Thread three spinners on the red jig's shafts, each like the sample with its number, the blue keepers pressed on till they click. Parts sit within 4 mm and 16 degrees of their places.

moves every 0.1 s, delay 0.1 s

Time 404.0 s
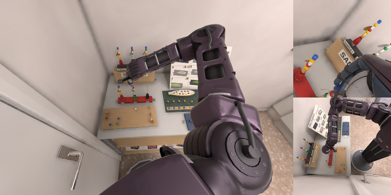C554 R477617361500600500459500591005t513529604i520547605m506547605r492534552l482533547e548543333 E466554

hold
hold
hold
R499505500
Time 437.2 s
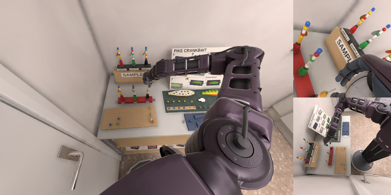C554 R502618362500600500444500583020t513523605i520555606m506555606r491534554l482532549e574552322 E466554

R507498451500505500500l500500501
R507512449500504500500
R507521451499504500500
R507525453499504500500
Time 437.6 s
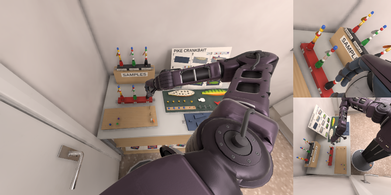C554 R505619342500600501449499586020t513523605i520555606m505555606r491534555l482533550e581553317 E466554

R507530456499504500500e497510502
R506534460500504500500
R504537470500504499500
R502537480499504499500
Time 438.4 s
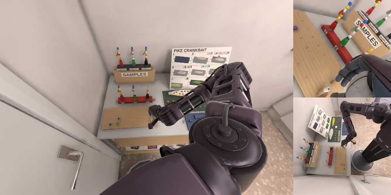C554 R509643320500600500458500591020t513523605i520555606m505555606r491534555l482533550e574565320 E466554

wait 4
R499500500
hold
R499500500
hold
hold
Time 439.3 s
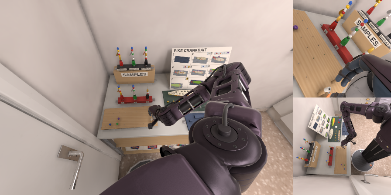C554 R509643321500600500458500591020t513523605i520555606m505555606r491534555l482533550e574566321 E466554

R498503499
R497508498
R496514497
R496518498e490508505
R497515499
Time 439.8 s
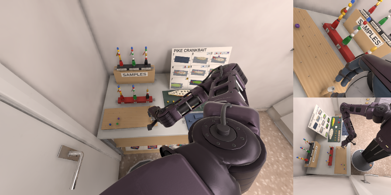C554 R508647320500600500458500591020t513523605i520555606m505555606r491534555l482533550e572568321 E466554

R498509500
hold
hold
hold
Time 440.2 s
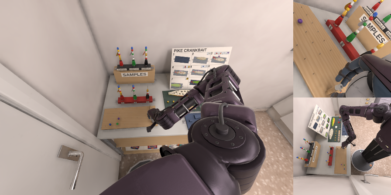C554 R508652320500600500458500591020t513523605i520555606m505555606r491534555l482533550e569570322 E466554

R499500499t500507500i500494500m500494500
hold
Ri500494500m500494500
Rt500506499i500493499m500494499
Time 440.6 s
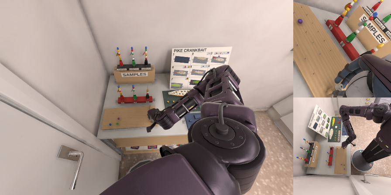C554 R508652320500600500458500591010t513528605i520550606m505550606r491534555l482533550e569570322 E466554

Rt500506500i500494500m500494500
Ri500494500m500494500
Rt500502500m500497500
Rt500504498i499498498m500498498r500500499l500500499
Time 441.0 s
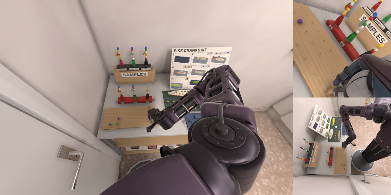C554 R507652320500600500458500591001t513532605i521545606m505545606r491534555l482533550e569570322 E466554

Rr500500498l500501498
R499499499t500508498i499497499m500495498
R499496499t500507499r500500498l501501498
R499494499
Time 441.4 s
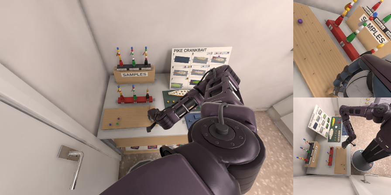C554 R507651320500600500458500591000t513534605i520544606m505545606r491534553l482533548e569570322 E466554

R500492500
R500490500
R499484499500499500500r500501499
R499477500500497500500
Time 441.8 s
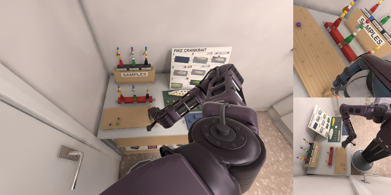C554 R508647320500600500458500591000t513534605i520544606m505545606r491534553l482534547e570569322 E466554

R499472501500493500500
R499469502500488500500
R499468504500485500500
R498468506500483500500
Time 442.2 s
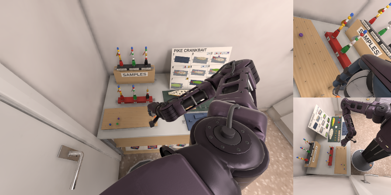C554 R507635321500600500446500584000t513534605i520544606m505545606r492535552l482534547e577562319 E466554

R498470510500482500500
R498472515500482500500
R497477520500482500500
R495483525500482500500
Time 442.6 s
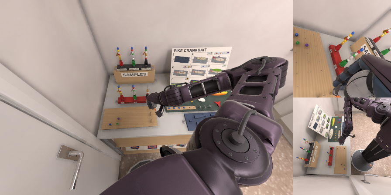C554 R507623326500600500426500567000t513534605i520544606m505545606r492535552l482534547e586554312 E466554

R495489530500482500500
R495493532500482500500
R495495531500482500500
R495497531500482500500
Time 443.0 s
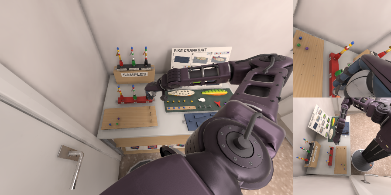C554 R505618339500600500411500545000t514534605i520544606m505545606r492535552l482534547e587552312 E466554

R495498531500482500500e485495516
R496499531501482500500e482494518
R495499532501482500500
R495499531501483499500
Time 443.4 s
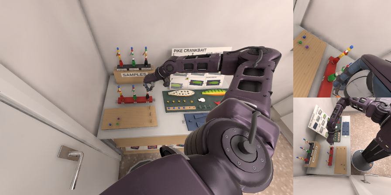C554 R503618353500600500402500520000t514534605i520544606m505545606r492535552l482534547e580550318 E466554

R495499526500486500500
R496500520500490501500
R498500512501494500500t498506498
hold
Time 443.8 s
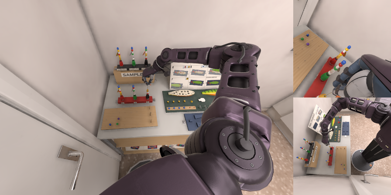C554 R502618364499600500400500502000t514534605i520544606m505545606r492535552l482534547e572551324 E466554

hold
R499499498500500500500
hold
hold
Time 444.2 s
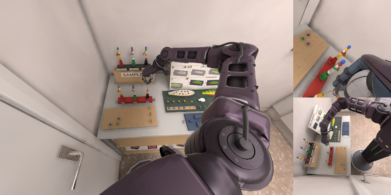C554 R502617365500600500400500501000t513533605i520543606m505545606r492535552l482534547e570551325 E466554

R499505499
R499510499
R500510499
R500507499
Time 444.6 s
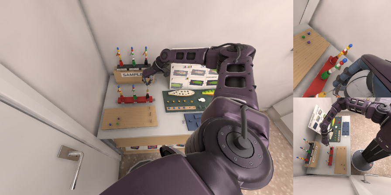C554 R501620365500600500400500501000t513533605i520543606m505545606r492535552l482534547e570552325 E466554

R499505499
R499504499
R500503499
hold
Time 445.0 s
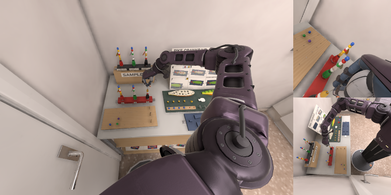C554 R502623365500600500400500501000t513533605i520543606m505545606r492535552l482534547e569553326 E466554

hold
hold
R499507499
R498514499
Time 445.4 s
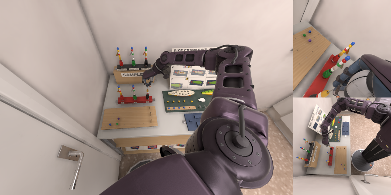C554 R502623365500600500400500501000t513533605i520543606m505545606r492535552l482534547e569553326 E466554

R498518499
R499516499
R499510499
hold
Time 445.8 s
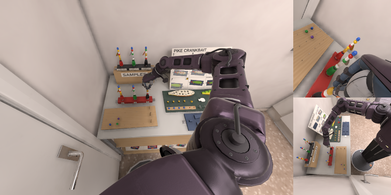C554 R502630365500600500400500501000t513533605i520543606m505544606r492535552l482534547e567556326 E466554

hold
hold
Rt500504499i500499500m500498499
Rt500499500i500501500m500499500
Rt500498500i500502500m500502500
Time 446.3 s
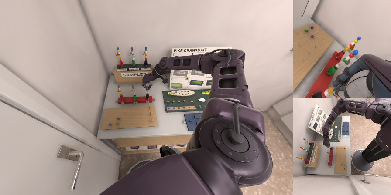C554 R501631365500600500400500501000t513533606i521543606m505544606r492535552l482534547e567557326 E466554

Rt500496500i500504500m500505500
Rt499491499i500512499m500511499r500500501l500500501
Rt499489499i501517499m500513499r500500502
Rt499493499i500514498m500507500l500499502
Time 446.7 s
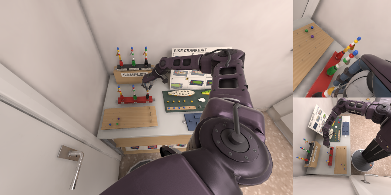C554 R501631365500600500400500501010t513527605i520548606m505551606r492535552l482534547e567557326 E466554

Rt500498499i500506499m500502500r500500502l500499502
Ri499499500l500500501
Rl500500501
R499501499r500499501
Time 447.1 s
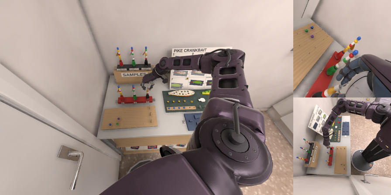C554 R501631365500600500400500501021t513523604i520557605m505556605r492534555l482533549e567557326 E466554

R498505500
R497505502
R496503506
R494500507
